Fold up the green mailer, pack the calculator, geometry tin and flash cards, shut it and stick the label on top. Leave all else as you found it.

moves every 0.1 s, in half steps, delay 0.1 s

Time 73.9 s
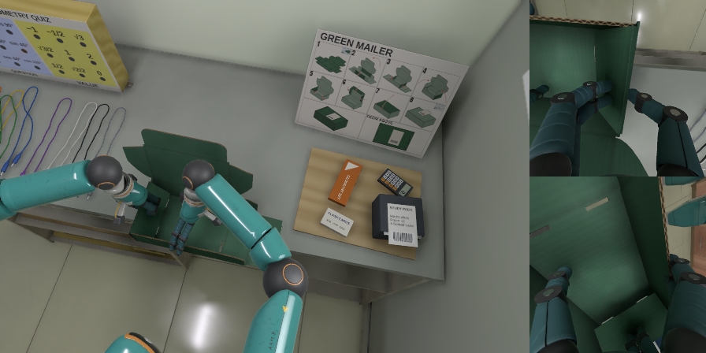C565 R451745319485596475450471418126t500425645i512574647m488574647e511695278 L419737333509600503402508518019t500521644i512485643m488485643e345685305

Rt500505502i500499500 L506502501502502502500t500495499i500497501m500499501
Ri500499500 L507510505504502509500t500497499i500496501m500497501e518492507
Rt500506503 L508520509503502518500t500498500i500495502m500496502
Rm500486505 L508526511504502522500t500499500m500496502
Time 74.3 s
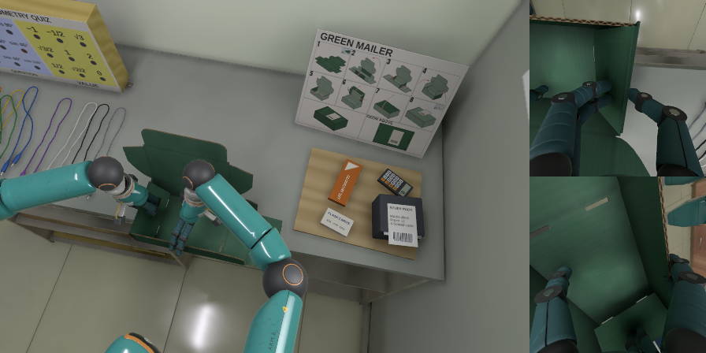C565 R451744319485596475450471419126t500424645i512574647m488573647e511695278 L419738333506600505402505519021t500522644i512483644m488484645e346684306

L506534509504502522500t500499500i500498501m500499501
Rm500487504 L499550496499502515500i500502499m500502499
L488566482493500507500t500496499i500502500m500503499
Rm500487504 L484558483t500493499i500504500m500505500
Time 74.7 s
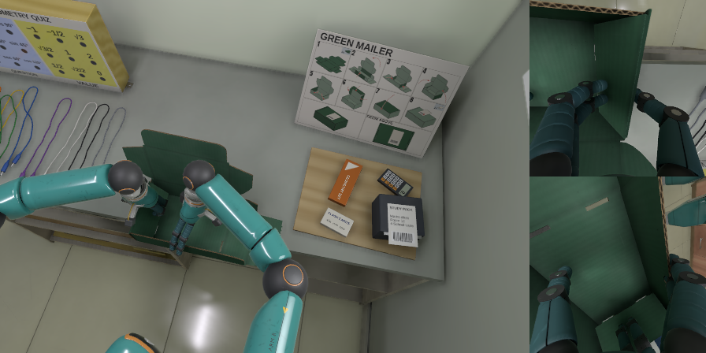C565 R451744319485596475450471418126t500425646i512574647m488573647e511694278 L421741334494600507402493520031t500526646i512477646m488478646e354684308

L484544489t500491498m500507500
Rt500505502 L482538493494502503500
Rm500488504 L478538494494502499500
L476536494493502497500
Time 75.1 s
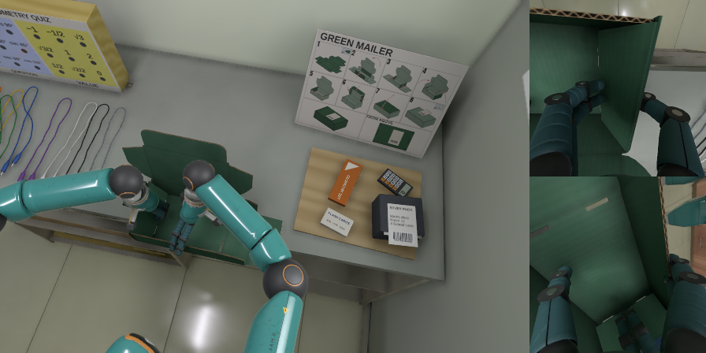C565 R451744319485596475450471418126t500425646i512574647m488573647e511694278 L421744332497600505402496520037t500527646i512473646m488474646e351686307

L475534495495502497500
Rt500504501 L475534495495502497500
L475532497493502497500
Rm500488504 L477530496
